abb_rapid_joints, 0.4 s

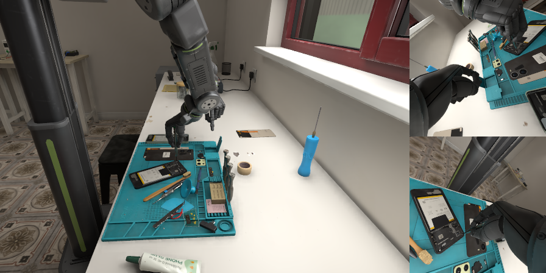R joints 51 50 -113 86 -67 43 62, 279 -227 827, 2 1 -100, -67 75 0, 2, tips 12 32 105, 20 46 105, 5 47 105, -8 35 52, -18 33 47. L joints 59 -2 -120 53 114 -18 -45, 421 -120 842, -6 0 -100, -13 99 1, 0, tips 28 -65 79, 24 -89 104, 5 -33 54, -8 -32 49, -18 -31 46. Torso joints 924. Base. Camera 189 -866 1180, 24 86 -45, 96 -26 2
T_ROB_R: MoveAbsJ [51.4,49.7,-112.7,86.4,-67.1,43.1,62.2], vmax, fine, tool0;
T_ROB_R: g_MoveTo 2.3;
T_ROB_R: Set_thumb [11.9,31.9,104.5];
T_ROB_R: Set_index [20.0,46.4,105.2];
T_ROB_R: Set_middle [5.0,47.2,105.2];
T_ROB_R: Set_ring [-8.4,34.6,52.1];
T_ROB_R: Set_little [-18.3,33.3,46.8];
T_ROB_L: MoveAbsJ [58.6,-2.3,-120.4,53.1,113.8,-18.1,-44.7], vmax, fine, tool0;
T_ROB_L: g_MoveTo 0.0;
T_ROB_L: Set_thumb [27.7,-65.2,79.1];
T_ROB_L: Set_index [23.6,-89.2,104.2];
T_ROB_L: Set_middle [4.6,-33.4,53.7];
T_ROB_L: Set_ring [-7.9,-31.7,49.4];
T_ROB_L: Set_little [-18.2,-31.3,46.2];
Set_torso [923.8];
Set_base [0.0,0.0,0.0];

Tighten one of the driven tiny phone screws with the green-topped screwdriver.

T_ROB_R: MoveAbsJ [45.5,57.6,-110.9,92.9,-58.9,20.1,77.4], vmax, fine, tool0;
T_ROB_R: g_MoveTo 0.0;
T_ROB_R: Set_thumb [13.6,36.9,102.8];
T_ROB_R: Set_index [19.7,44.9,104.6];
T_ROB_R: Set_middle [4.9,45.9,105.2];
T_ROB_R: Set_ring [-8.4,34.7,52.0];
T_ROB_R: Set_little [-18.1,33.3,46.7];
T_ROB_L: MoveAbsJ [58.5,-2.4,-120.3,52.9,113.8,-18.2,-44.9], vmax, fine, tool0;
T_ROB_L: Set_thumb [27.7,-65.3,78.9];
T_ROB_L: Set_index [24.0,-92.3,102.3];
T_ROB_L: Set_middle [4.6,-33.4,53.6];
T_ROB_L: Set_ring [-7.9,-31.8,49.3];
T_ROB_L: Set_little [-18.1,-31.3,46.1];
